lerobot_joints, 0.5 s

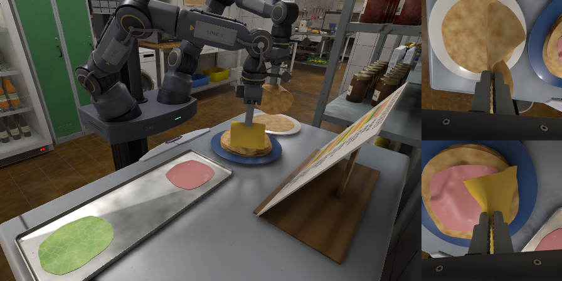R joints -16 57 21 59 -36 80 5, 570 6 111, 0 0 -100, 58 -81 0, 4. L joints -5 27 0 79 -21 77 14, 514 239 182, 0 0 -100, 7 -100 0, 3. Torso joints 524. Base. Camera 920 -577 402, -57 67 -48, 75 66 4
{"right_j1.pos": -15.7, "right_j2.pos": 56.7, "right_j3.pos": 21.4, "right_j4.pos": 59.0, "right_j5.pos": -35.7, "right_j6.pos": 79.6, "right_j7.pos": 4.8, "right_grip.pos": 4, "left_j1.pos": -5.1, "left_j2.pos": 26.8, "left_j3.pos": -0.1, "left_j4.pos": 79.1, "left_j5.pos": -20.5, "left_j6.pos": 76.6, "left_j7.pos": 14.3, "left_grip.pos": 3, "t1.pos": 524.1, "forward.pos": 0.0, "left.pos": 0.0, "turn_left.pos": 0.0}

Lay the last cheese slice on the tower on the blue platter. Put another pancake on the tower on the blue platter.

{"right_j1.pos": -20.4, "right_j2.pos": 60.2, "right_j3.pos": 20.1, "right_j4.pos": 65.2, "right_j5.pos": -36.1, "right_j6.pos": 72.1, "right_j7.pos": 13.2, "right_grip.pos": 5, "left_j1.pos": -5.1, "left_j2.pos": 26.9, "left_j3.pos": -0.1, "left_j4.pos": 79.0, "left_j5.pos": -20.5, "left_j6.pos": 76.6, "left_j7.pos": 14.3, "left_grip.pos": 5, "t1.pos": 524.1, "forward.pos": 0.0, "left.pos": -0.1, "turn_left.pos": 0.0}
